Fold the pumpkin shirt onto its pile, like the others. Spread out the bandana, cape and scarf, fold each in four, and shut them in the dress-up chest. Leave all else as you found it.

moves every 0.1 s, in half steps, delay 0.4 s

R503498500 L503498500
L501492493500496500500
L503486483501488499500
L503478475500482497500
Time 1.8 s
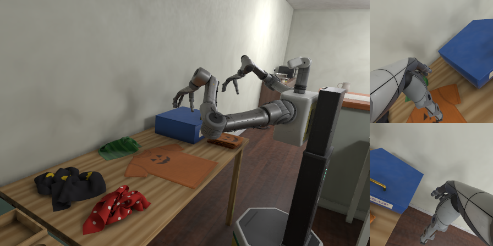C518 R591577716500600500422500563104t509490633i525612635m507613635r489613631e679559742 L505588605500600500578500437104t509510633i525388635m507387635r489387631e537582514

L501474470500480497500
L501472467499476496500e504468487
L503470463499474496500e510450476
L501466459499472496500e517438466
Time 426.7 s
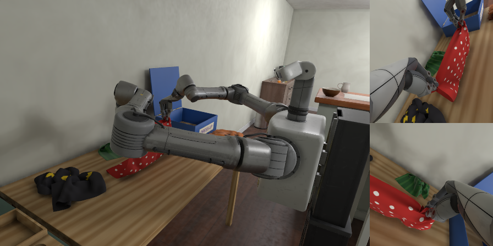C518 R479597572499600500420500560000t517542635i526555636m505551635r489551631e580560595 L440596505499600500533501406000t519450633i528445636m505448636r489448631e469554394

R538538481500504500500t506543475 L538538479t505464478
R537538480499504499500t506543475 L538538479500502500500t505464478
R537536480499504499500t506543475 L537538477t505464478
R535534481501504499500t506543475 L535536479t505464478
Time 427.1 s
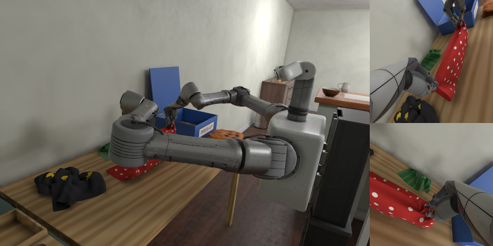C518 R486605568500600500422500562000t517542635i526555636m505551635r489551631e584563597 L447605501499600500532500405000t519450633i528445636m505448636r489448631e469557389

R531530483501504499500t506543475 L534534480500502497500t505464478
R527526484t506543475 L528528483t505464478
R523520489500502500500t506543475 L523520486500502500500t505464478e503504492
R516512493t506543475e503502500 L516512490t505464478e501500496
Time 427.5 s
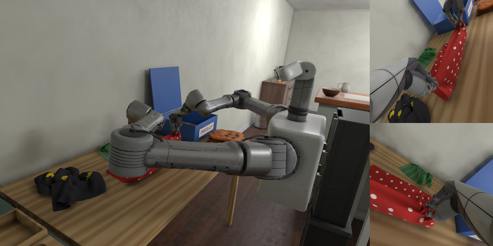C518 R493613564500600500424500565000t517542635i526555636m505551635r489551631e587568599 L454613497499600500531501405000t519450633i528445636m505448636r489448631e470561384

Rt506543475 Lt505464478e500500500
Rt506543475 Lt505464478
Rt506543475 Lt505464478
Rt506543475 Lt505464478
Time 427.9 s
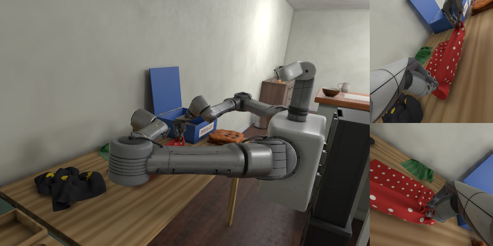C518 R499619561500600500425499566000t517542635i526555636m505551635r489551631e589572600 L459619493499600500530501405000t519450633i528445636m505448636r489448631e471564380

Rt506543475 Lt505464478
Rt506543475 Lt505464478
Rt506543475 Lt505464478
Rt506543475 Lt505464478
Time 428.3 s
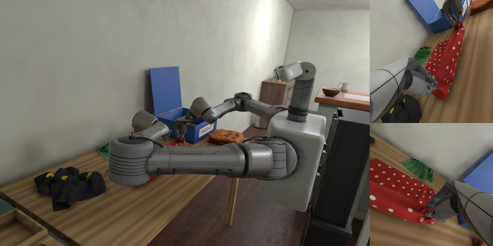C518 R499620560500600500425500567000t517542635i526555636m505551635r489551631e589571600 L460620493499600500530501404000t519450633i528445636m505448636r489448631e471564380

Rt506543475 Lt505464478
R506504497499500499500t506543475 L507504496t505464478
R511510494t506543475 L513510493497500500500t505464478
R518518490499498496500t506543475 L517518489t505464478
R525524489499496496500t506543475 L523524486496500499500t505464478
R528528486496496496500t506543475 L530528481t505464478
R531532483496496496500t506543475 L532530481496500499500t505464478
R535532481496496493500t506543475 L535532479494500497500t505464478
